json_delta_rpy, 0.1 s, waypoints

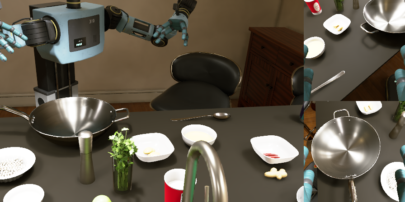R 246 -451 357, 58 44 -68, 58 -81 -3, 112, tips 19 -66 131, 19 66 131, -19 66 131, -19 -66 131. L 496 120 324, 14 -82 -55, -99 -11 -8, 112, tips 19 66 131, 19 -66 131, -19 -66 131, -19 66 131. Camera 1180 -1055 671, -49 76 -43, 83 56 5

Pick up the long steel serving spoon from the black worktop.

{}
